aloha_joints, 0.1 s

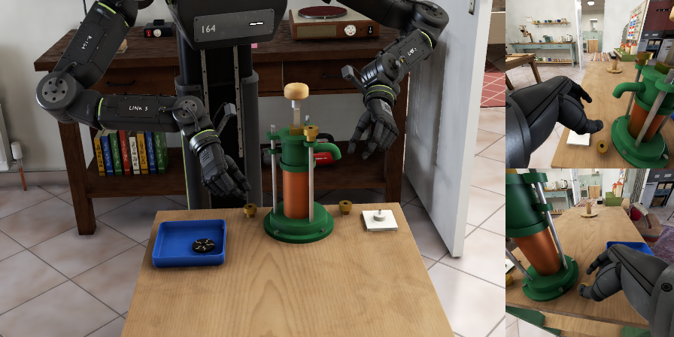R joints 25 45 -63 119 -4 -57 121, 474 -88 58, 30 60 -74, 89 -46 -1, 12, tips 13 21 103, 13 56 104, 5 36 62, -8 34 54, -18 33 49. L joints 42 56 -64 113 23 -31 93, 542 129 140, 21 -65 -73, -98 -13 -17, 24, tips 12 -14 104, 13 -65 105, 5 -36 63, -8 -34 55, -18 -33 50. Torso joints 718. Base. Camera 1574 -373 649, -87 24 -43, 29 96 -4
[0.734, 0.980, -1.120, 1.964, 0.399, -0.543, 1.631, 0.30, 0.012, -0.014, 0.104, 0.013, -0.065, 0.105, 0.005, -0.036, 0.063, -0.008, -0.034, 0.055, -0.018, -0.033, 0.050, 0.429, 0.786, -1.096, 2.079, -0.076, -0.996, 2.108, 0.15, 0.013, 0.021, 0.103, 0.013, 0.056, 0.104, 0.005, 0.036, 0.062, -0.008, 0.034, 0.054, -0.018, 0.033, 0.049, 0.718, 0.000, 0.000, 0.000]

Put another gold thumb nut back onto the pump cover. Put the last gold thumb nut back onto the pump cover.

[0.582, 0.865, -1.036, 1.959, 0.199, -0.749, 1.809, 0.30, 0.012, -0.014, 0.104, 0.013, -0.065, 0.105, 0.005, -0.036, 0.063, -0.008, -0.034, 0.055, -0.017, -0.033, 0.050, 0.434, 0.742, -1.109, 2.060, -0.099, -1.061, 2.092, 0.29, 0.013, 0.014, 0.104, 0.013, 0.065, 0.105, 0.005, 0.036, 0.062, -0.009, 0.034, 0.056, -0.018, 0.032, 0.050, 0.718, 0.000, 0.000, 0.000]
